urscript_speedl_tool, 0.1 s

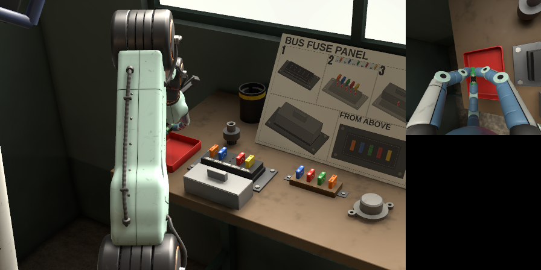R -129 780 1365, -4 85 52, 24 52 -82, 15, tips 0 -12 146, 9 5 147, -21 13 144. Base. Camera 866, -3 51 86, 100 6 0

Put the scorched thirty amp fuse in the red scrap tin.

speedl(in_tool([-0.003, 0.018, 0.030, 0.00, 0.00, 0.00]), a=5)
rq_move(255)
set_thumb([0.000, 0.000, 0.000])
set_index([0.000, 0.000, 0.000])
set_middle([0.000, 0.000, 0.000])
set_base([0.000, 0.000, 0.00])
